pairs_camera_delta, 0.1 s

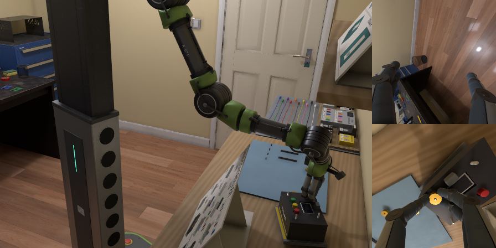R 422 237 1146, -4 91 41, -70 27 -67, 15, tips 0 -16 144, 12 15 145, -12 17 146. L -636 -127 1952, 2 40 92, -14 91 -39, 126, tips 0 75 145, 12 -74 147, -12 -74 147. Base. Camera 1620, 3 -91 -41

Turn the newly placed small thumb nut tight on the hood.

R: position x=+0 y=+0 z=-1 rotation rx=-0.9 ry=+28.4 rz=+12.4 grip=-15 thumb thumb_x=+0 thumb_y=+7 thumb_z=-2 index index_x=+0 index_y=-5 index_z=-1 middle middle_x=+0 middle_y=-8 middle_z=-2 | L: position x=+0 y=+0 z=+0 | base forward=+0 left=+0 turn_left=+0.0
